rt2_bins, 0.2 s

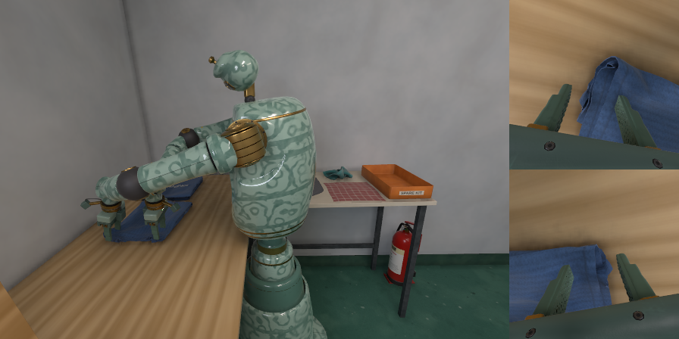R 439 69 850, 12 -15 -98, -5 99 -16, 55. L 627 80 847, 25 -12 -96, 6 -99 14, 56. Base. Camera -29 863 1357, 10 -95 -31, -100 -9 -4

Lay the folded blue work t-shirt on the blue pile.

0 129 127 117 131 129 128 127 130 128 117 131 129 128 126 128 128 128
